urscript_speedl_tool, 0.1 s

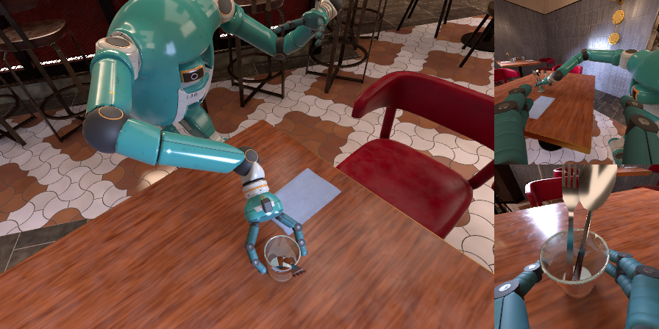R 35 593 258, 31 50 -81, -94 0 -35, 84, tips 0 -52 146, 12 49 147, -12 49 147. L 134 368 882, -61 7 -79, -79 1 61, 126, tips 0 75 145, 12 -74 147, -12 -74 147. Camera 659, -5 74 67, 100 7 0

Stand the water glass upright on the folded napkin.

speedl(in_tool([0.000, 0.000, 0.000, 0.00, 0.00, 0.00]), a=5) # right
rq_move(98) # right
set_thumb([0.000, 0.000, 0.000]) # right
set_index([0.000, 0.000, 0.000]) # right
set_middle([0.000, -0.010, 0.000]) # right
speedl(in_tool([0.000, 0.000, 0.000, 0.00, 0.00, 0.00]), a=5) # left
rq_move(0) # left
set_thumb([0.000, 0.000, 0.000]) # left
set_index([0.000, 0.000, 0.000]) # left
set_middle([0.000, 0.000, 0.000]) # left
